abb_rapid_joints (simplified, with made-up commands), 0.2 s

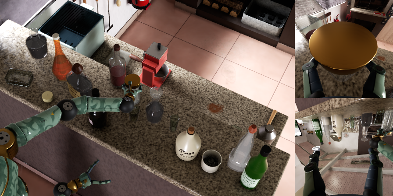R joints 54 12 -89 112 -30 -68 -8, 381 143 111, 86 51 -5, -51 86 0, 83, tips 0 -50 96, 0 50 97. L joints 84 46 -103 37 -148 67 6, 494 568 111, 15 90 -41, 99 -16 0, 60, tips 0 34 96, 0 -37 97. Torso joints 633. Camera 502 -579 1630, 3 58 -81, 100 -1 3
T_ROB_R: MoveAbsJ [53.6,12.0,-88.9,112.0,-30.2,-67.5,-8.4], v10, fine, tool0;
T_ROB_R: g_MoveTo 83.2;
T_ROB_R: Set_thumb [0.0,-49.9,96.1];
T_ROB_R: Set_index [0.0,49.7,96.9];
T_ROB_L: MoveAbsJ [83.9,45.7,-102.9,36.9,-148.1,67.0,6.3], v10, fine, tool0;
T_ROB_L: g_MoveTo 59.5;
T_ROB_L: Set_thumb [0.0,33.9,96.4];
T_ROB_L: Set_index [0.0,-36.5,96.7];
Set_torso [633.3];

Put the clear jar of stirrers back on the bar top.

T_ROB_R: MoveAbsJ [53.6,12.0,-88.9,111.9,-30.2,-67.5,-8.4], v10, fine, tool0;
T_ROB_R: Set_thumb [0.0,-49.4,96.3];
T_ROB_R: Set_index [0.0,49.9,96.6];
T_ROB_L: MoveAbsJ [83.5,45.7,-102.9,36.8,-148.2,66.5,6.5], v20, fine, tool0;
T_ROB_L: g_MoveTo 44.7;
T_ROB_L: Set_thumb [0.0,-4.0,83.6];
T_ROB_L: Set_index [0.0,18.6,65.8];
